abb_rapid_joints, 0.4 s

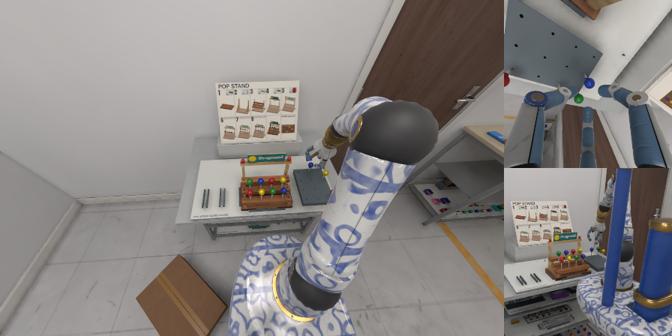R joints 26 20 1 109 11 35 -33, 522 -182 172, 31 -2 -95, 95 0 31, 36, tips 0 -26 146, 23 13 146, -23 13 146. Torso joints 518. Base. Camera 17 146 738, 64 -4 -77, -7 -100 0
MoveAbsJ [25.5,19.5,0.8,108.9,11.1,35.2,-32.9], vmax, fine, tool0;
g_MoveTo 36.4;
Set_thumb [0.0,-26.2,146.4];
Set_index [22.6,13.2,146.0];
Set_middle [-22.8,12.9,146.0];
Set_torso [518.2];
Set_base [0.0,0.0,0.0];

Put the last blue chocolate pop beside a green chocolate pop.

MoveAbsJ [29.6,29.3,5.0,108.7,16.9,22.4,-40.0], vmax, fine, tool0;
g_MoveTo 36.9;
Set_index [23.2,13.1,146.0];
Set_middle [-22.8,12.9,145.9];
Set_base [0.1,0.0,0.0];
